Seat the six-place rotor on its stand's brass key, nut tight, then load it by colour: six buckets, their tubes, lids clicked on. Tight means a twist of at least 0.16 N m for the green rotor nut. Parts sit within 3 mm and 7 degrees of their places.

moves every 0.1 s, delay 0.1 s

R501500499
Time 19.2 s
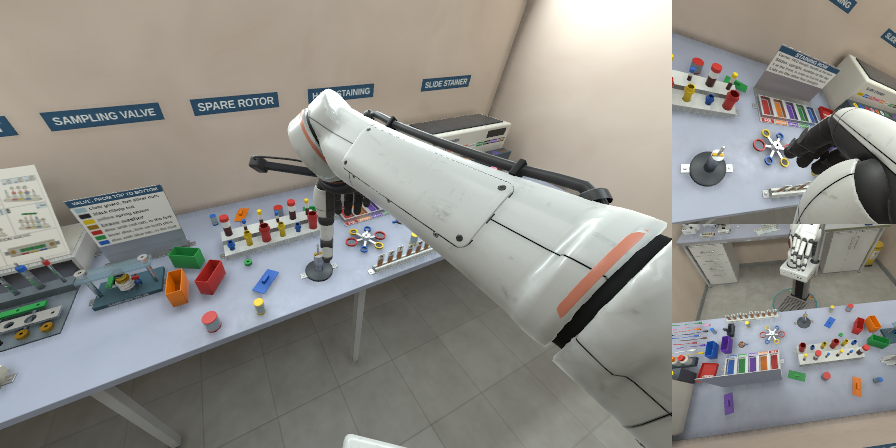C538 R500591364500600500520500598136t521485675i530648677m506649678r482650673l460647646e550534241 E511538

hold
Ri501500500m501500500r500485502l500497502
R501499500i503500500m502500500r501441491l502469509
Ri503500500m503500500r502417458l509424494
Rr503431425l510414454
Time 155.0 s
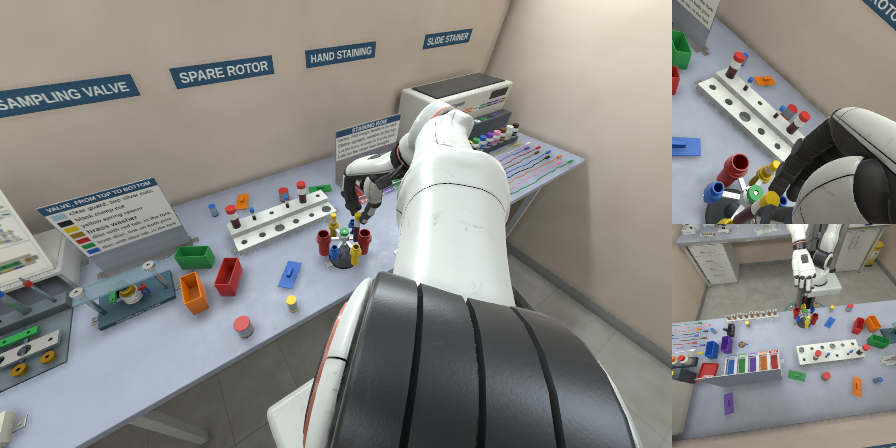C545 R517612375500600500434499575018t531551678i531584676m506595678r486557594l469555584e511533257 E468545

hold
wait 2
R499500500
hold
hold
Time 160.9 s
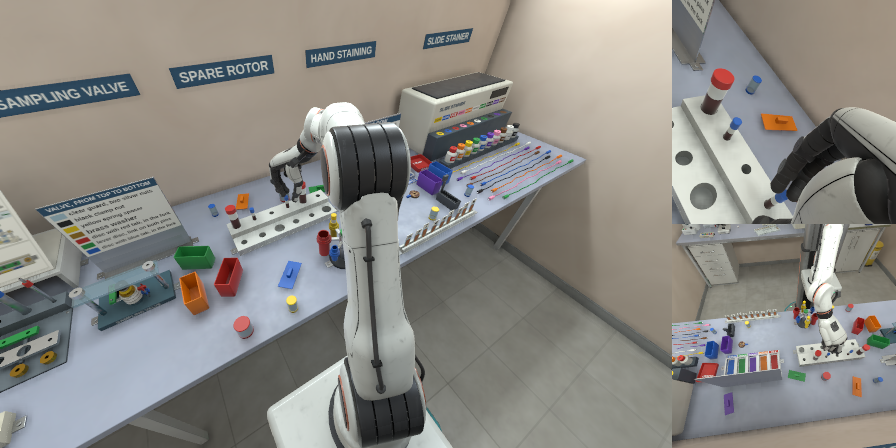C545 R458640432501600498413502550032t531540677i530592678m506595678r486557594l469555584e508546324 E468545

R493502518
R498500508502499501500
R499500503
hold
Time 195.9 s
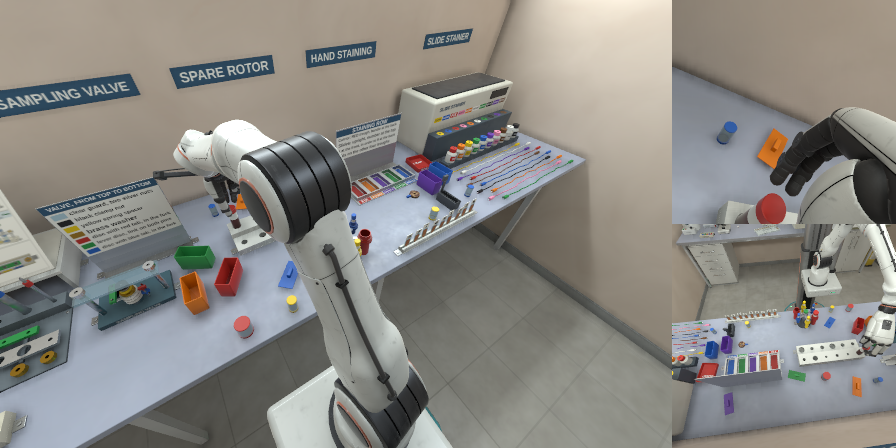C545 R411638413500600500480500598047t521532676i534601678m509600678r486557594l470556585e489542308 E468545

R501507500
hold
R501499499
hold
hold
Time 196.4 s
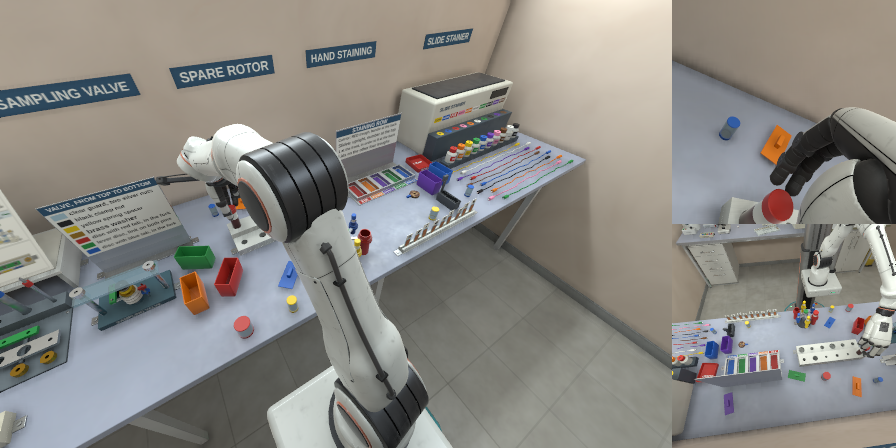C545 R412641413500600500480500598047t521532676i534601678m509600678r486557594l470556585e488543309 E468545

hold
hold
R502498500
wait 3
Rt500505500i500493499m500494499
hold
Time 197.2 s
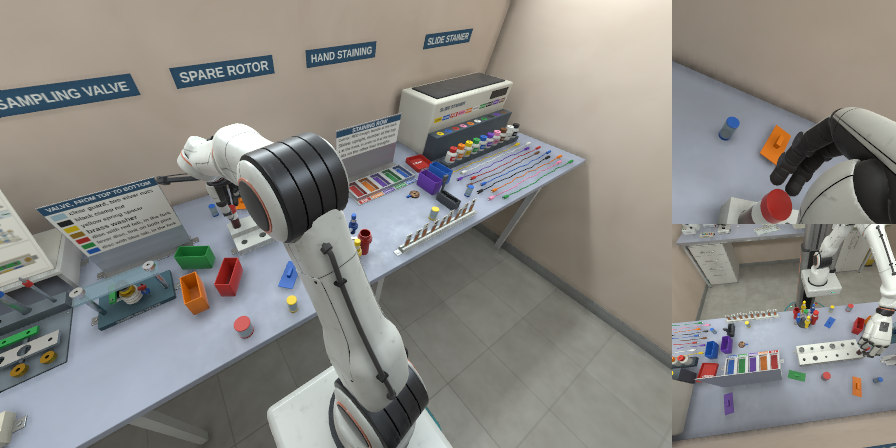C545 R412641413500600500480500598047t521532676i534601678m509600678r486557594l470556585e488543309 E468545

Ri500494500m500495500
Rt500503500i500496500m500496500
Rt500503500i500496500m500496500
Rt500504500i500495500m500495500
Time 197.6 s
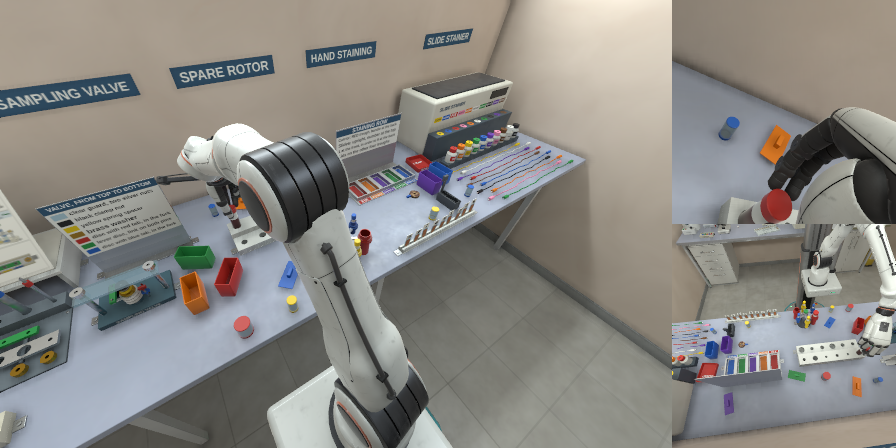C545 R412641413500600500480500598034t521538676i534592678m509593678r486557594l470556585e488543309 E468545

Rt500504500i500496500m500496500
Rt500504500i500495500m500496500
Rt500499500i500501500m500495500
Rt500501500i499499500m499500500
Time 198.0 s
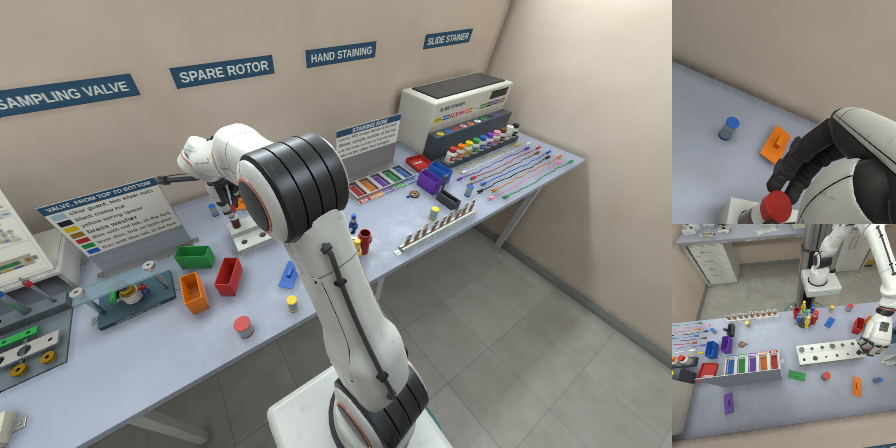C545 R412641413500600500480500598027t521540677i534589678m509588678r486557594l470556585e488543309 E468545

Rt501511497i499495498m500497498r500500498l501500499
Rt502519495i499491497m500494497r500500496l501500496
R501496499t502519495i499490497m500493497r500500496
R501489499r500500496l501501496
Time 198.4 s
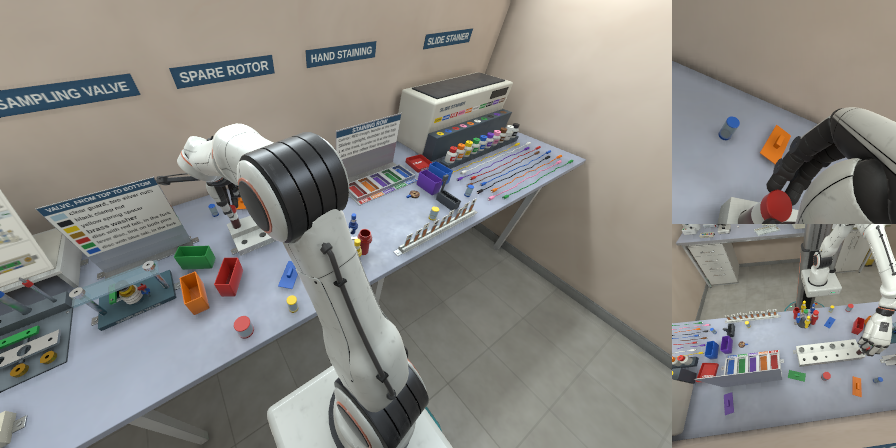C545 R412641413500600500480500598025t521542676i534589678m509588677r486557591l470556582e488543309 E468545

R501478500m499493497r500500496l501501496
R502467499i498490497m500492497r500500496
R513464497500504500500t501519495i498489497m500492497r499501496l500501497
R531471493500510500500t502521494i497487497m500491497r499501496l500501497
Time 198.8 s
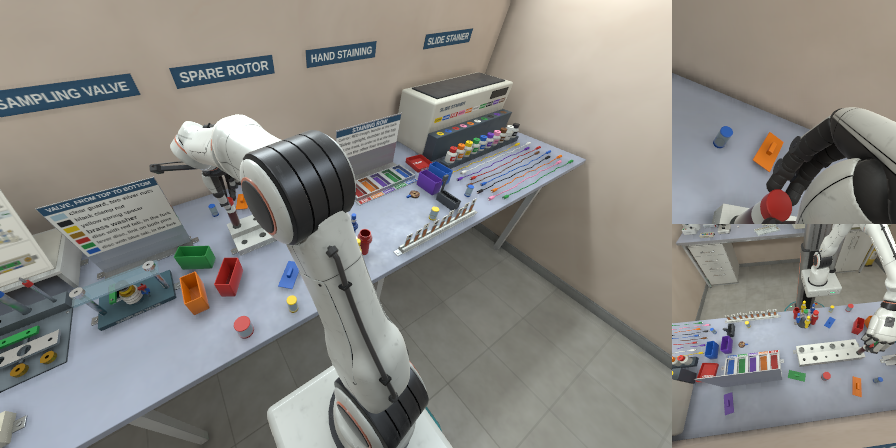C545 R412631413500600500481500598024t522542676i534589678m509587677r487557586l470557578e490541307 E468545

R545478490500514500500t502524493i497487496m499490496r499501496l500501497
R549482488499515500500r500501496l500501497
R551483488499515499500
R550485488499515498500
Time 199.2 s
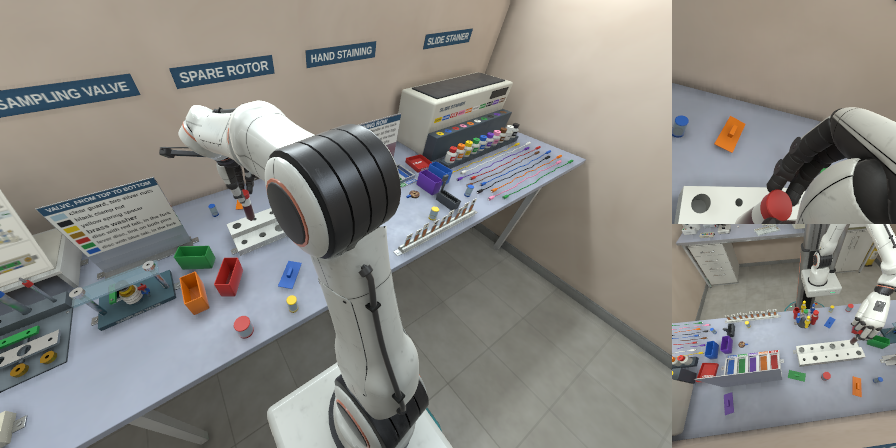C545 R431621409499600500501500600024t521543676i534588678m508587677r486558581l469559574e499536298 E468545

R551485488499516498500i498486496r499502499l500501499
R551484488500516499500
R551484488500516499500
R550484488499516499500r500502499
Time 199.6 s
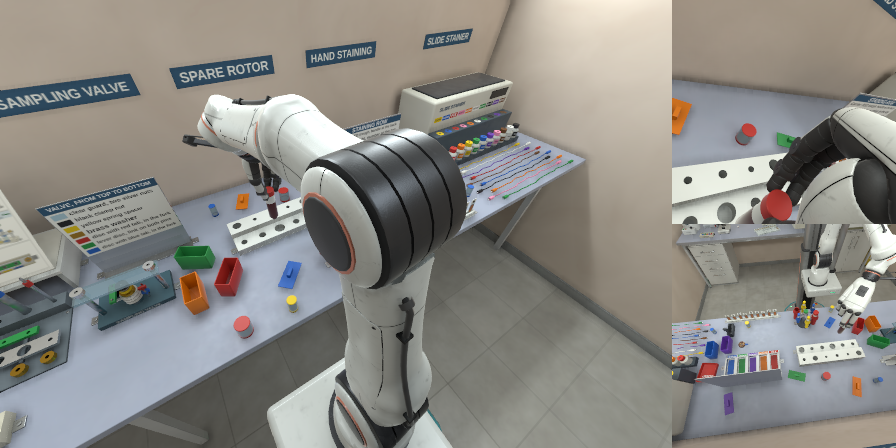C545 R452614404499600501525500597023t521543676i534588678m508587677r485560580l469560573e508532289 E468545

R550484489499516498500
R551484488499515498500
R550484488499515498500
R551484488499516499500
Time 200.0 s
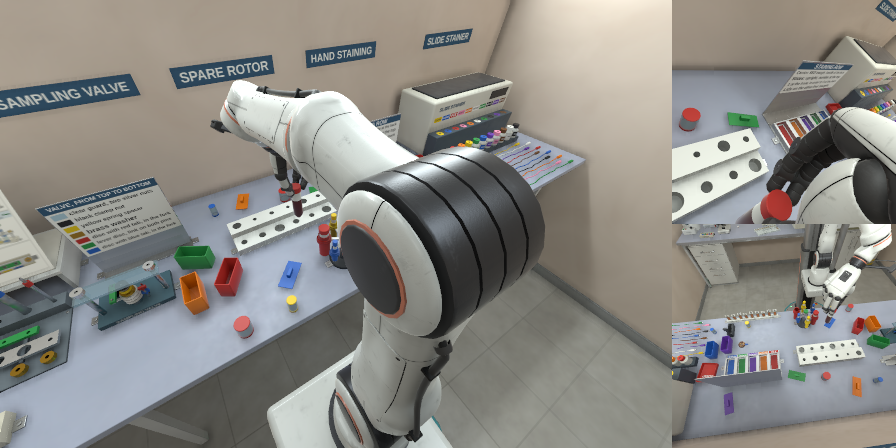C545 R474608399499600501546500589023t521543676i534588678m508587677r486561579l469560572e515531280 E468545

R551484489499516499500
R550484489499516498500
R551484488499516498500
R549485488499515498500
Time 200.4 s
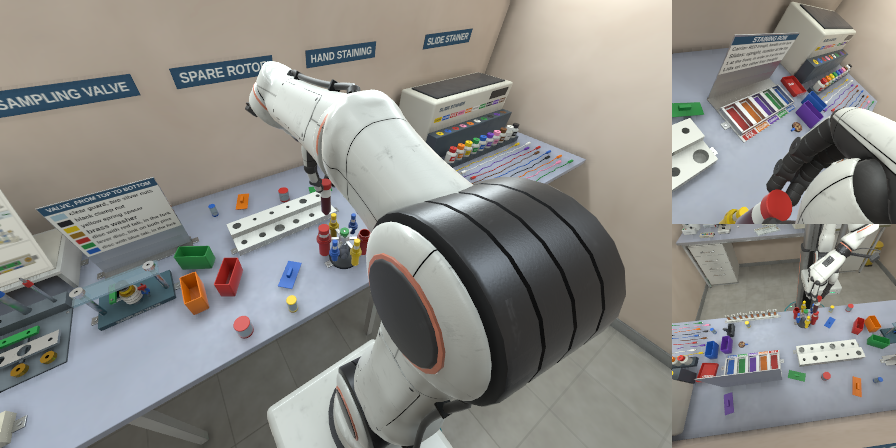C545 R495601394499600501566500575023t521543676i534588678m508587677r486561579l469560572e520531272 E468545

R550490489499516498500
R551498489499516499500
R543512490499514499500
R530527493499510498500
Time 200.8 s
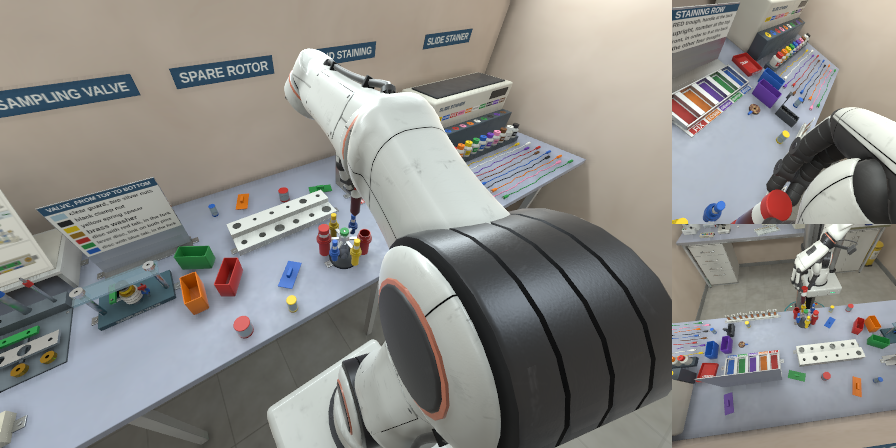C545 R517598389498600501581501558023t521543676i534588678m508587677r486561579l469560572e520532266 E468545

R516532497499505498500
R507525499
R502513499
Rt501523493i498486495m500491496
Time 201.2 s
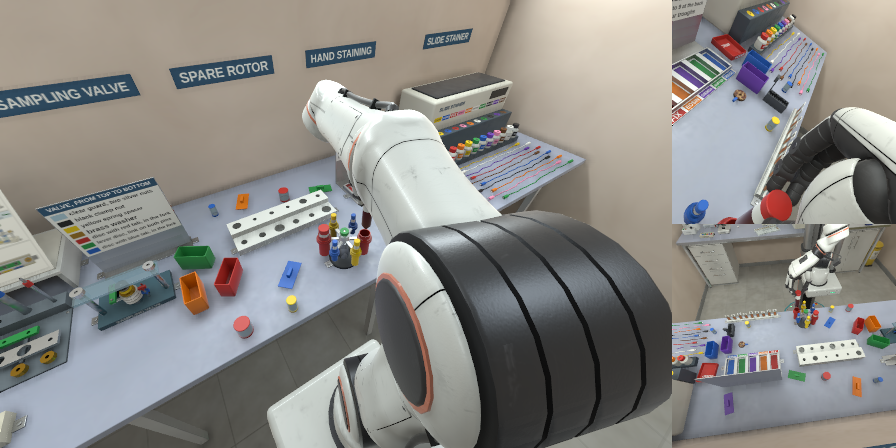C545 R523609388499600500585501553023t521543676i534588678m508587677r486561579l469560572e520532266 E468545

R500501500
hold
hold
hold
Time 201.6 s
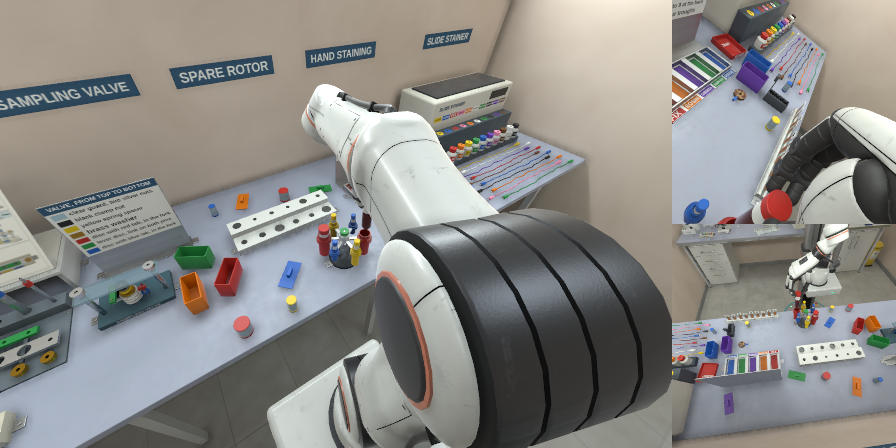C545 R523610388500600500585500553023t520543676i534588678m508587677r486561579l469560572e520532266 E468545

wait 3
R499505500501501500500
R499510499
R500513499501500500500
R500513500
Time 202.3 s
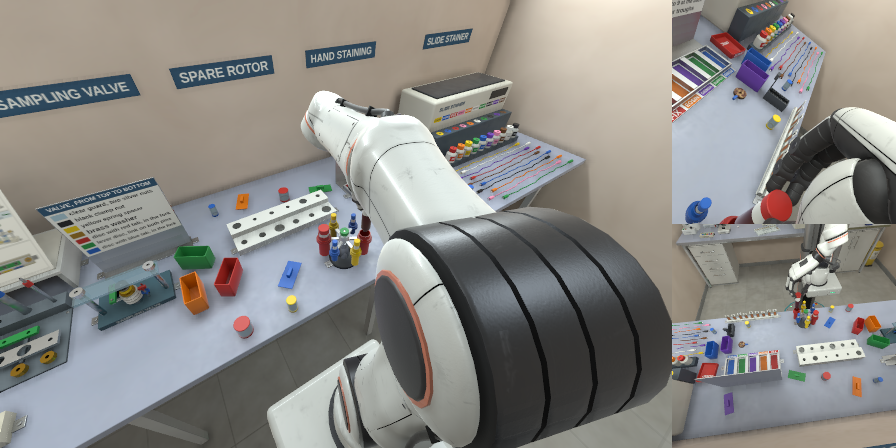C545 R523613388500600500585500552023t520543676i534588678m508587677r486561579l469560572e520531267 E468545

R500516500
R500519499
R500525499
R500530499
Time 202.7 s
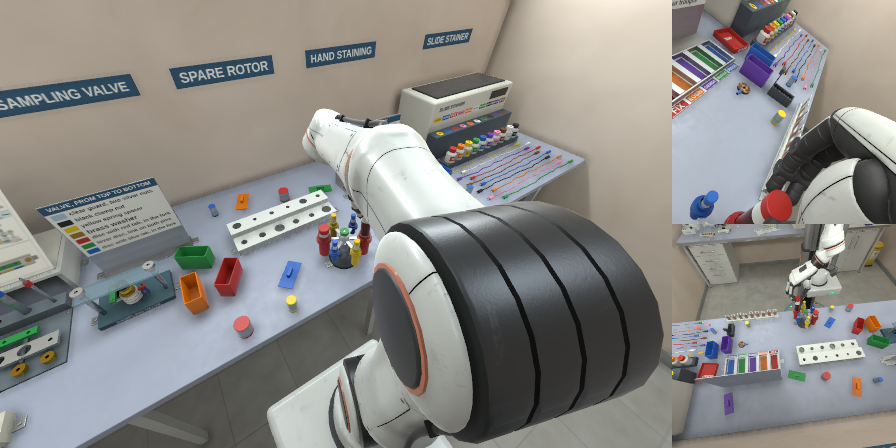C545 R522621388500600501585500552023t520543676i534588678m508587677r486561579l469560572e519531268 E468545

R500532500
R501529500
R501523499
R500515499
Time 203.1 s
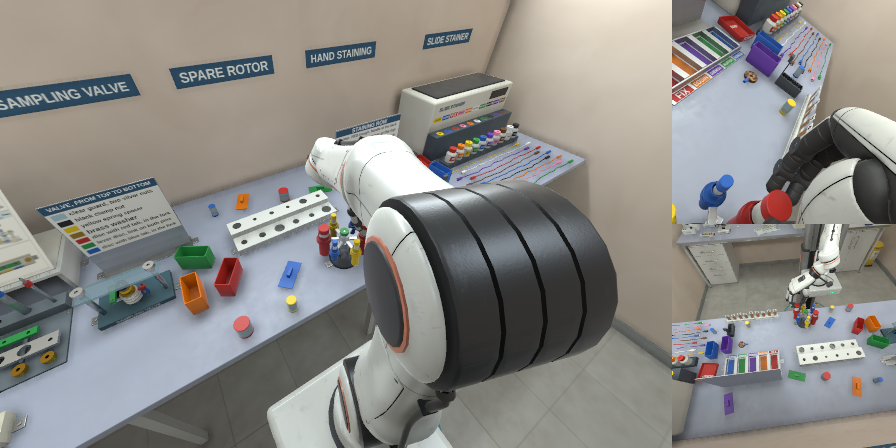C545 R523634388500600501585500552023t520543676i534588678m508587677r486561579l469560572e518531272 E468545

Rt503523493i497486495
R500501499
hold
hold
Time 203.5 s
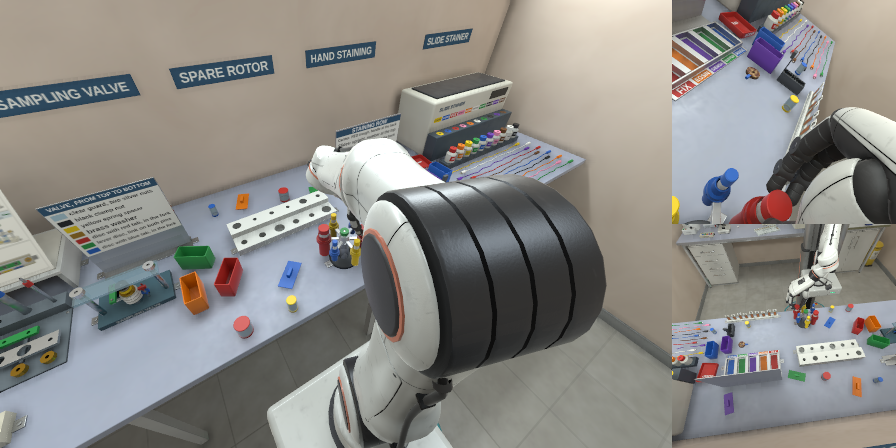C545 R522637387500600501585500552023t521543676i534588678m508587677r486561579l469560572e518531273 E468545

R500499500t502518495i498489497m500493498
Rt501506499i499496499m500498499
R500499500t500499500i500501500m500501500
R500498500t500499500i500501500
R500492500t500499500i500502500m500502500
